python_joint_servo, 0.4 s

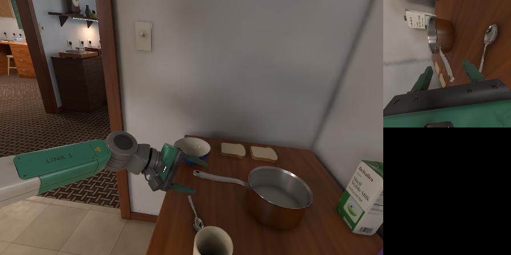R joints 49 86 -101 106 23 -40 -35, 660 88 116, 85 30 -44, -30 -42 -86, 73. Torso joints 307. Base. Camera 672 -345 477, -8 90 -43, 99 12 7
arm.servo_j([0.863, 1.492, -1.763, 1.852, 0.394, -0.696, -0.616])
arm.gripper.move(0.073)
torso.move(0.307)
base.move(0.000, 0.000, 0.000)

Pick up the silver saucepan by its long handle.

arm.servo_j([0.715, 1.425, -1.818, 1.459, 0.371, -0.220, -0.702])
arm.gripper.move(0.058)
torso.move(0.306)
